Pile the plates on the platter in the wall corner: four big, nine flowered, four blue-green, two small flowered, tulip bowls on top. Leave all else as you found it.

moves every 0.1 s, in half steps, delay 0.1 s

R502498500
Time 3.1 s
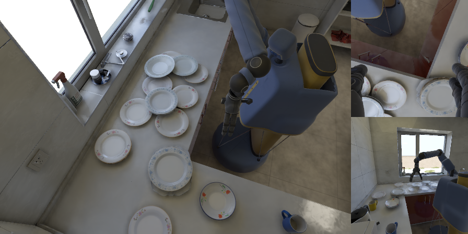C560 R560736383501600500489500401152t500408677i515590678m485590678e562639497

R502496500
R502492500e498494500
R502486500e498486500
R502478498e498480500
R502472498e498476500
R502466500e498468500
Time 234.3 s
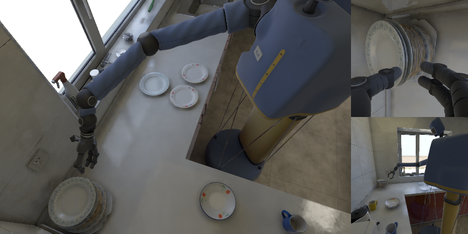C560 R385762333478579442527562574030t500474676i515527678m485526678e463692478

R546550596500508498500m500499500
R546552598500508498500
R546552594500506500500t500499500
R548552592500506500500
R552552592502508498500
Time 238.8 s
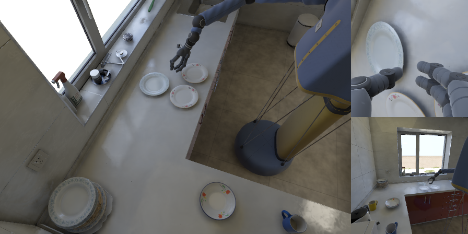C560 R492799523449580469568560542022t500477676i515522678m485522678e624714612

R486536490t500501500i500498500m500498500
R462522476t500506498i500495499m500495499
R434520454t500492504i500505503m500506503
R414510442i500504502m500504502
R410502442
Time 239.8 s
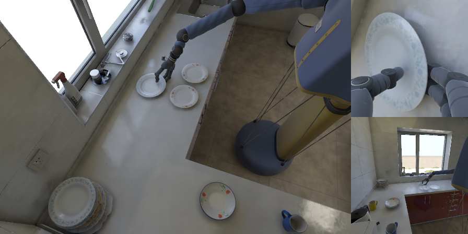C560 R464808507449580469569560542019t500478677i515519677m485519677e602716586

hold
hold
Rm500503502
Rt500504500m500503501
R502500496t500505500i500501501m500502501
R502498496t500505500
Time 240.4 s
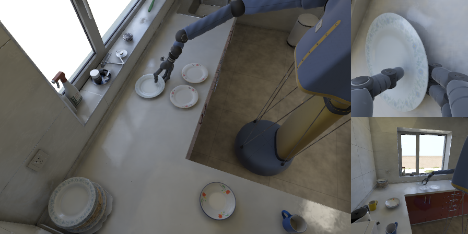C560 R463808506449580469569560542017t500481677i515521678m485520678e601716586

R502500498t500505500m500501500
R504500500t500505500i500501500
R506500500t500505500
R508498502498500502500t500505500
R508492502492500514500t500505500m500502501
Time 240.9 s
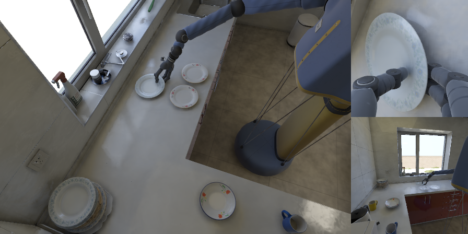C560 R463808506449580469568560542010t500487677i515519677m485520677e602716586

R508486502484500528500t500505497i500497499m500497499
R512480504478500536500t500513493i500488496m500489496
R512476504474498540500t500520488i500480493m500481493
R512472504474498544500t500520488i500481492m500482492
R512470506474500544500t500520489i500482493m500483494
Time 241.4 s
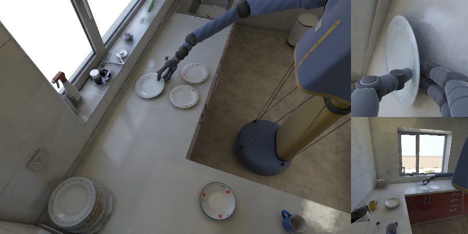C560 R465803507428554456546584528000t500495674i515516676m485516676e620729597

R514468504474500544500
R514462506474500542500t500520488
R516442508478500536500t500522487
R520422514484500528500i500484494m500485494
R524408528490500518500
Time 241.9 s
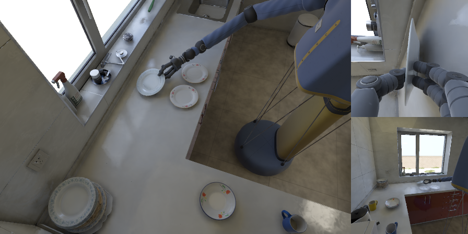C560 R468792509417522449519598511000t500493675i515515676m485515676e633738599

R530406544494500512500
R536408560
R538412568
R538414574498500502500
R538414574
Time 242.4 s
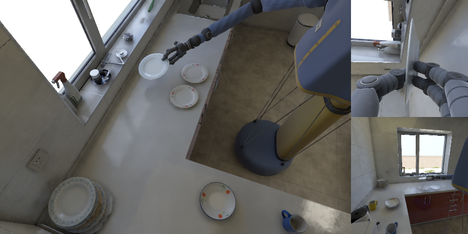C560 R478767527415515449513599508000t500493675i515516676m485515676e647728618

R540414572498500502500
R538418568
R530434554
R520454536t500524485m500486495
R508478516
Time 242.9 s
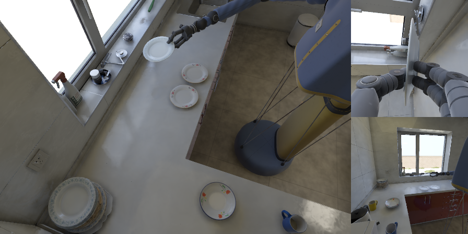C560 R486750542415515449513599508000t500493675i515515676m485515676e657717630

R502490502
hold
hold
R502494496498500504500
hold
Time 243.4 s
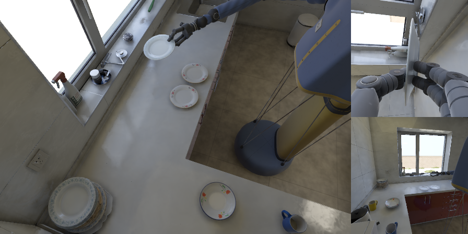C560 R486748544415515449513599508000t500493675i515516676m485515676e659715631

R502496498 B501500501
R502496498 B505501506
B511504514
B517506522
B522507528
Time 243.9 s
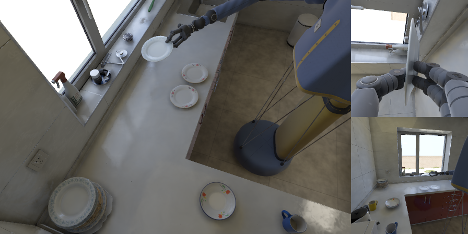C560 R479748535417514446512599508000t500493675i515516676m485515676e647716628

B527509535
B532511541
B537513547
B540514552
B544516557
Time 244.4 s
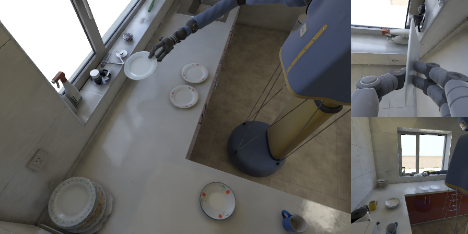C560 R449748494427514433510599510000t500493675i515516676m485515676e601716614

B546517560
B548518562
B550518564
Rt500525484i500485495 B551518565
B550519565
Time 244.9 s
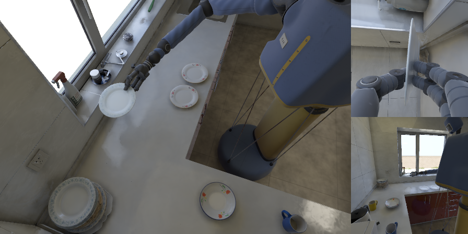C560 R422748434443514419508599512000t500493675i515516676m485515676e551716588

B549519564
B548518563
B546517560
B544516557
B541514552
